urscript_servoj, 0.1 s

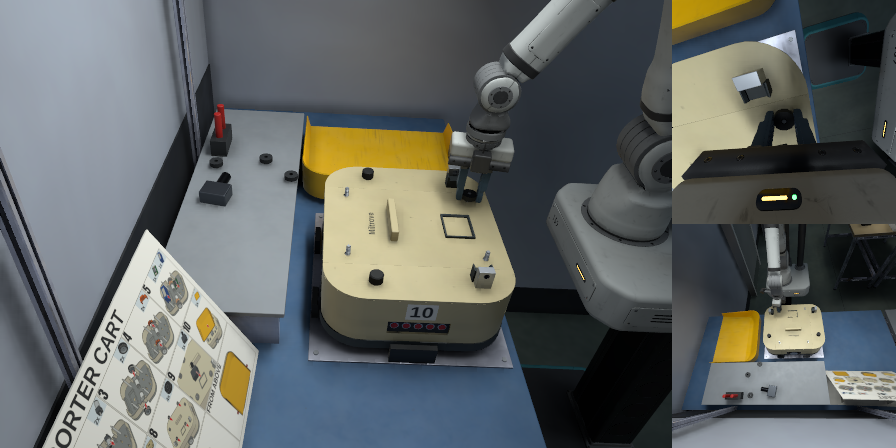R joints 2 8 141 0 32 -83, 376 -12 157, 0 0 -100, -99 16 0, 27. Torso joints 577. Base. Camera 664 857 769, -3 -78 -63, -100 -1 6
servoj([0.0396, 0.1343, 2.4539, 0.0047, 0.5557, -1.4559])
rq_move(193)
set_torso([0.577])
set_base([0.000, 0.000, 0.0000])

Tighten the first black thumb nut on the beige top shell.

servoj([0.0350, 0.1368, 2.4467, 0.0056, 0.5587, -0.9022])
rq_move(206)
